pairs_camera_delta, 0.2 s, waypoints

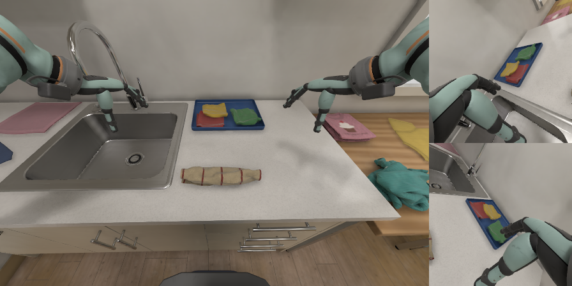R 216 -69 356, -13 66 74, -41 -71 57, 81, tips 13 -11 103, 17 88 105, 3 89 105. L -209 -69 354, 13 66 74, -40 72 -56, 81, tips 12 10 103, 18 -89 104, 3 -90 105. Base. Head 0 35. Camera 1320, 0 -70 -71

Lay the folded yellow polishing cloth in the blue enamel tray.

done
